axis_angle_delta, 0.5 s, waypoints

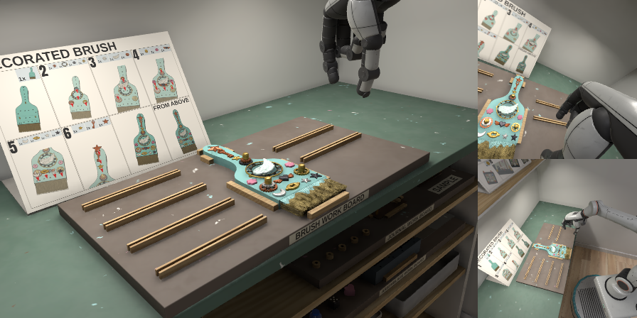R 366 -417 1015, 0 1 -100, 73 -68 0, 45, tips 21 21 176, 21 112 177, 8 62 106, -14 57 94, -30 56 84. Base. Camera 183 320 1205, 44 -80 -41, -89 -46 -4

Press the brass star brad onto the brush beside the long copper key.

done
